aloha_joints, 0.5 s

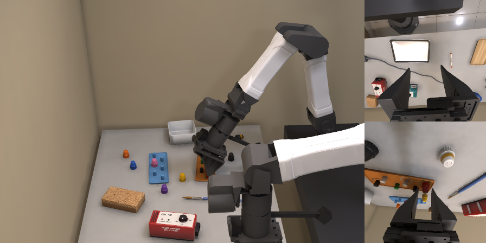R joints 11 12 130 7 94 7, 416 -238 29, 52 2 -85, -5 100 0, 31. L joints 0 4 98 78 90 1, 306 302 190, 1 0 -100, -2 100 0, 75. Camera 469 1142 1044, 2 -85 -52, -100 0 -4
[-0.006, 0.062, 1.706, 1.368, 1.574, 0.013, 1.00, 0.193, 0.212, 2.270, 0.119, 1.648, 0.122, 0.42]

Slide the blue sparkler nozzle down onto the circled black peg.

[-0.006, 0.062, 1.706, 1.368, 1.574, 0.013, 1.00, 0.168, 0.209, 2.105, 0.311, 1.637, 0.106, 0.46]
